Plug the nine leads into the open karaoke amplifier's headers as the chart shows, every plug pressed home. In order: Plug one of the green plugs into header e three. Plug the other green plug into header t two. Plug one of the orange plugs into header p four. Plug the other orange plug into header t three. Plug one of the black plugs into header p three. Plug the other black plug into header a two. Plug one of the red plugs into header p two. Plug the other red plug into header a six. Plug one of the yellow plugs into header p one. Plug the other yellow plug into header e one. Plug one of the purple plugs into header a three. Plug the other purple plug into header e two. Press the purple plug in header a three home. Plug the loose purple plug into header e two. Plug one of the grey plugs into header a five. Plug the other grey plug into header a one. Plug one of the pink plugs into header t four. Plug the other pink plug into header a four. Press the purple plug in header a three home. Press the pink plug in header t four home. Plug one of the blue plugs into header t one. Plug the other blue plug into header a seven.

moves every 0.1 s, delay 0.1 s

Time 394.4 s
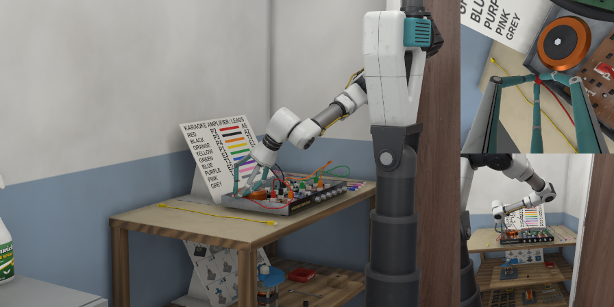C509 R510620784451581533568559456012t500489698i511505698m488505699e617535807

R506508496510500516500m505501499
R506508496511500517500i497501500m503501500e515521491
R506509496511500517500i499501500m501500500
R505509496511500516500t500501500i500501500m500501500
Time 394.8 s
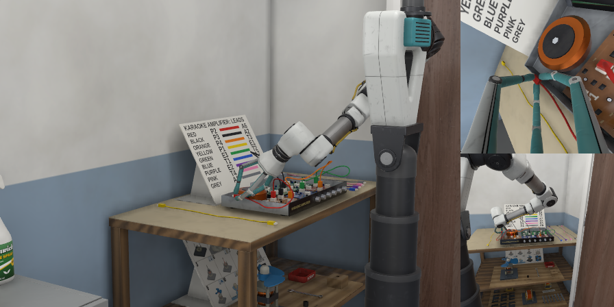C509 R510621784438567541556574463013t500487698i511505699m487505699e622541805

R505509496510500515500t500500499i501501500m499501500
R505508496509500513500t500501499
R504506496506500510500
R503504497t500504499
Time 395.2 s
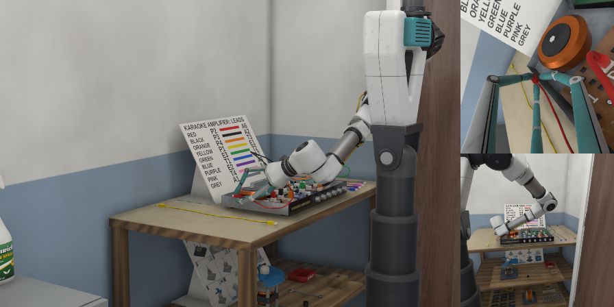C509 R511623783429551548543586472018t500483699i512506699m486506699e625548801

Rt500505499
R502502498t500506499
Rt500507499
Rt500508498
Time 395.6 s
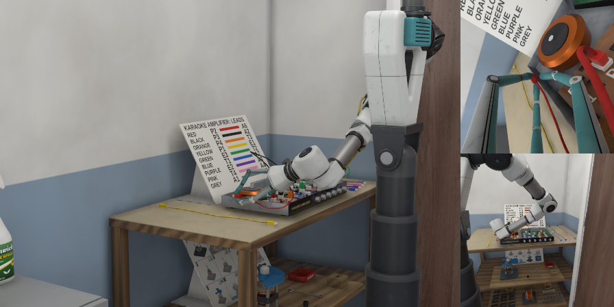C509 R511623783427548549540588474018t500482699i512506699m486506699e625550800

Rt500509498
Rt500510497
Rt500510497
Rt500511497
R501502498t500501500i497500501m504500501
Rt500499501
Rt500499500i497499500m504499500
Ri496498500m505497500
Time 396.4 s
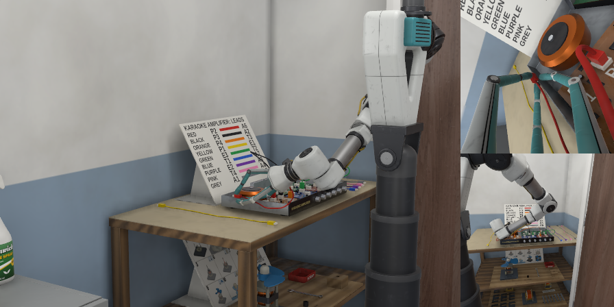C509 R511623783427548549540588474016t500480700i510506700m490506700e625550800

Ri496497500m505497500
Rt500501500i496498500m504498500
Ri500501500m505497500
Rt500505499i494497498m505497498
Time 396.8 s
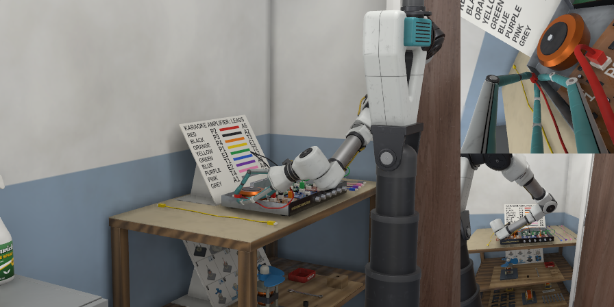C509 R511623783427548549540588473012t500479700i507504700m494503700e626550800

Rt500510497i489494495m510495495
Rt500512496i486493494m511494494
R500498499i488494495
R500497499t500510497
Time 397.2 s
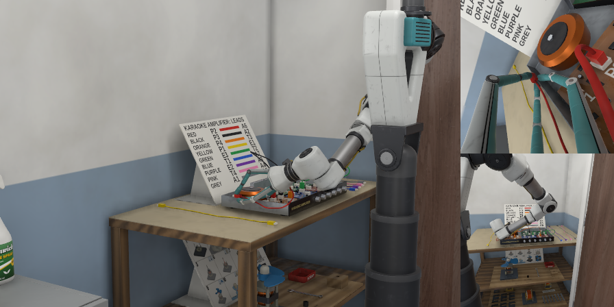C509 R511623783427548549540588474009t500481699i506503699m495503699e625550800

R500495499i488494495
R500492498t500508498i490495496m509494496
R500488498t500506499i492496497m508494497
R500485498i491495496m509493496
